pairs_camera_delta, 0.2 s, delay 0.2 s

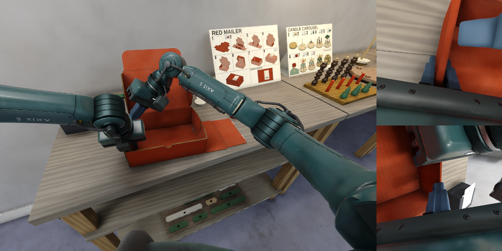R -177 -21 502, -66 67 34, -63 -24 -74, 0. L -184 61 515, -11 42 90, 97 -16 20, 16. Base. Camera 408, 0 -77 -64

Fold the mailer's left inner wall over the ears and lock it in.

R: position x=+1 y=+1 z=-2 | L: position x=+0 y=+1 z=-1 rotation rx=+0.2 ry=+0.0 rz=+0.0 grip=-1 | base forward=+0 left=+0 turn_left=+0.0
